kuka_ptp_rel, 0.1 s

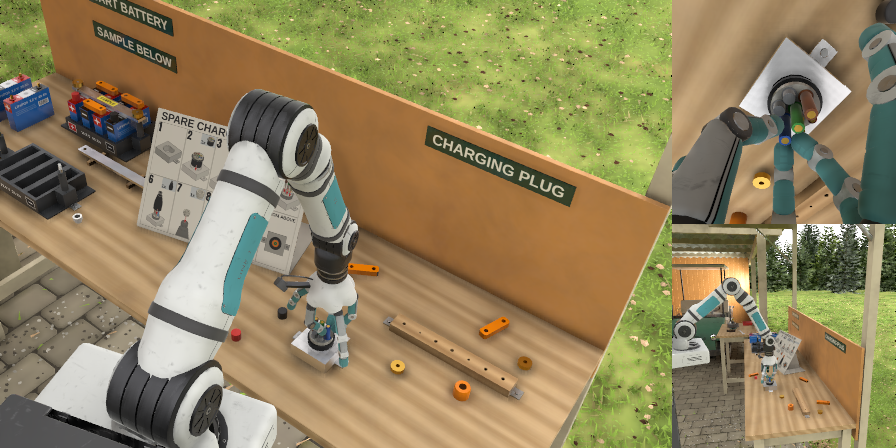R joints 7 42 110 0 28 27, 545 -60 89, 0 0 -100, 83 -56 0, 12, tips 0 -14 146, 90 -30 144, 8 11 146, -8 11 146, -90 -29 144. Torso joints 831. Base. Camera -404 -348 1207, 73 22 -65, 33 -94 5

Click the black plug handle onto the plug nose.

GRIP(16.3)
SET_index({index_x 6.5, index_y -2.2, index_z -3.6})
SET_little({little_x -5.5, little_y -2.3, little_z -3.6})
